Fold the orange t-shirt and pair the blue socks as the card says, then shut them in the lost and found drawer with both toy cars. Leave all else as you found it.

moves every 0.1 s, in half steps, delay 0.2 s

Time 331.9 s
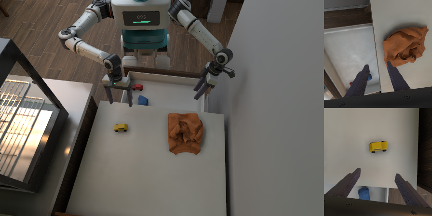C561 R446756393503597474402507517099e383698456 L546744404466593486492483402050e520664468

R496524434492470511500
R499518449493478507500
R500512467495486503500
R499506486
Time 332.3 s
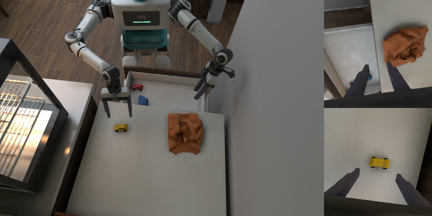C561 R445761378502595470400501494104e390700453 L546744404466593486493483402050e520664468

hold
hold
R500500500
R500504498
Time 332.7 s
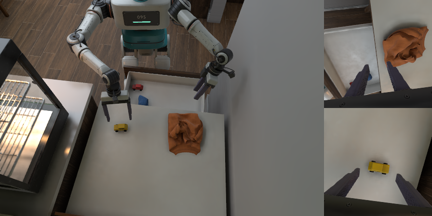C561 R445762375503595468401500490104e392702452 L546744404465593486492483402050e520664468

R501514494
R500524490498502500495
R501534486
R501540484500502500500
